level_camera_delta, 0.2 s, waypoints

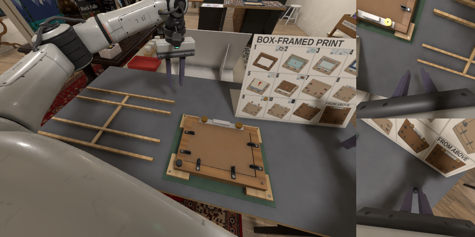R 571 385 214, 0 100 0, 96 0 29, 17. L -11 329 473, 0 100 0, -97 0 -22, 36. Base. Camera 421, 0 77 64, 100 0 0

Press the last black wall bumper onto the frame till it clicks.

R489467496500500500483 L500500500 B500500500
